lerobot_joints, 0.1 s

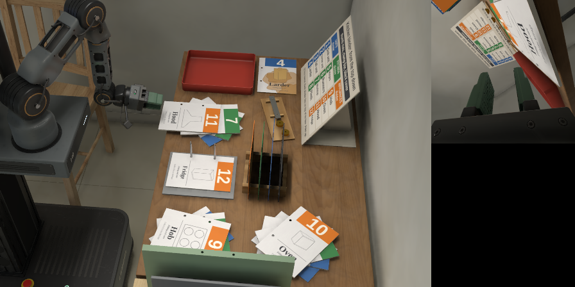R joints -54 52 132 48 -79 -64, 410 246 88, 97 9 -23, -25 38 -89, 32. Torso joints 521. Base. Camera 742 -1237 1464, -6 69 -73, 100 9 0
{"j1.pos": -53.8, "j2.pos": 51.8, "j3.pos": 131.6, "j4.pos": 47.9, "j5.pos": -78.7, "j6.pos": -63.9, "grip.pos": 34, "t1.pos": 520.7, "forward.pos": 0.0, "left.pos": 0.0, "turn_left.pos": 0.0}

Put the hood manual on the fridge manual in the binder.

{"j1.pos": -58.7, "j2.pos": 59.6, "j3.pos": 127.3, "j4.pos": 56.6, "j5.pos": -88.5, "j6.pos": -76.4, "grip.pos": 34, "t1.pos": 520.7, "forward.pos": 0.0, "left.pos": 0.0, "turn_left.pos": 0.0}
